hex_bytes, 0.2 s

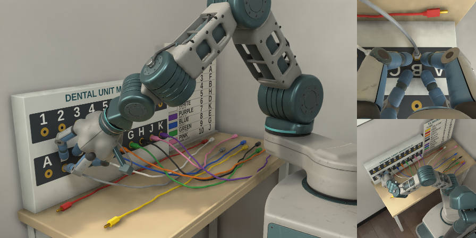R -242 275 787, -63 62 46, -77 -55 -32, 27, tips 0 -23 158, 22 0 158, 0 24 158, -22 0 158. Camera 1212, 0 23 97, 100 1 0

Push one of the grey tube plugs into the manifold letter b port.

8847749678C18BF7F6E5C8008367FF7C78008028007CE801839800800
